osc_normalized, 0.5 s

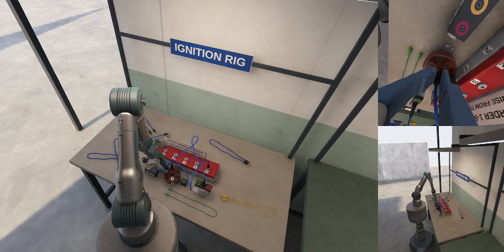R 401 -60 111, -1 -42 -91, 99 -11 5, 12. Base. Camera -274 -226 1179, 70 4 -71, 7 -100 2

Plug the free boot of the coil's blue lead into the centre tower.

[0.029, -0.184, -0.002, 0.000, 0.000, 0.000, 0.99, 0.000, 0.000, 0.000]
